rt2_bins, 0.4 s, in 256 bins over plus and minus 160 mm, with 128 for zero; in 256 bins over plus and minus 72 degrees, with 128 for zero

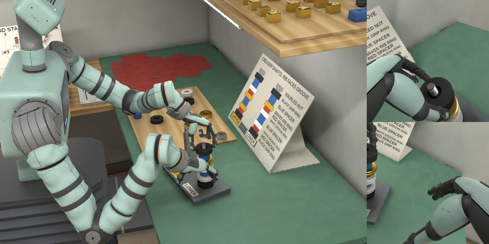R 440 -221 967, 0 35 -94, 100 0 0, 81, tips 13 -10 103, 18 89 104, 3 90 105. L 495 -54 967, 2 -38 -93, -100 -6 0, 35, tips 13 -6 105, 13 -70 106, 5 -38 52. Base. Camera 293 -1304 1765, 10 87 -49, 99 -15 -6

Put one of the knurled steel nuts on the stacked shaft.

0 128 128 128 128 128 128 0 128 128 128 128 128 128 128 128 128 128 155 139 128 128 128 121 128 131 128 128 123 128 128 130 133 128 128 128
